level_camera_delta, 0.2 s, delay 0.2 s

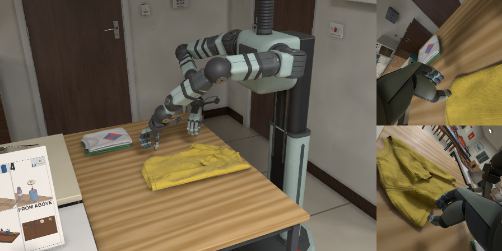R 19 750 1611, 0 100 -1, -32 0 -95, 28, tips 13 20 105, 18 60 105, 3 60 105, -10 60 102. L -174 748 1473, 0 100 -1, 72 -1 -69, 28, tips 13 -19 105, 18 -59 106, 3 -60 105, -10 -61 103. Base. Camera 832, -1 41 91, 100 3 0

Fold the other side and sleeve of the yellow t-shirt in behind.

R502499496500500500501t500500500i500500500m500500500r500500500 L502500496500500500500t500500499i500500500m500500501r500500500 B500499500
